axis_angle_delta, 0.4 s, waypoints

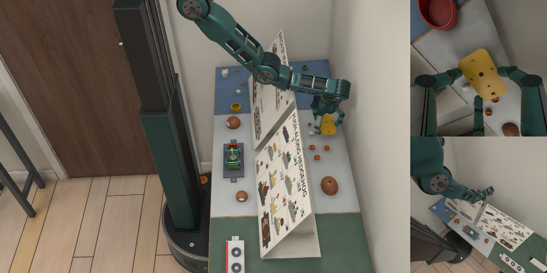R 501 28 46, 1 0 -100, 59 -81 0, 73, tips 0 -43 152, 42 24 152, -37 21 152. Base. Camera 385 -1273 1417, -18 65 -73, 98 14 -12

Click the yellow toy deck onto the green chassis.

position: 0.5 -2.1 9.4; rotation: -0.03 -0.48 -0.88 25.2; gripper: 5.8; thumb: 0.0 0.4 -0.1; index: -1.2 -0.7 -0.2; middle: 0.7 -0.4 -0.1
